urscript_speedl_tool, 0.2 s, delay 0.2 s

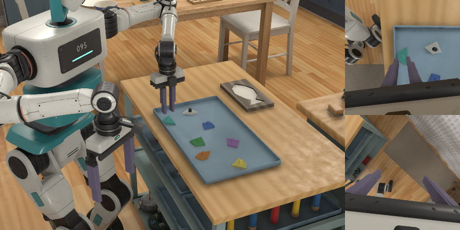R -164 808 995, 0 100 0, -54 0 -84, 128. L -28 967 1646, 0 100 0, 86 0 51, 24. Base. Camera 1032, -1 52 86, 100 1 0

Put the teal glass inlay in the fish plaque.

speedl(in_tool([0.000, 0.000, 0.000, 0.00, 0.00, 0.00]), a=5) # right
rq_move(0) # right
speedl(in_tool([0.003, 0.001, 0.030, 0.00, 0.00, 0.00]), a=5) # left
rq_move(207) # left
set_base([0.000, 0.000, 0.00])
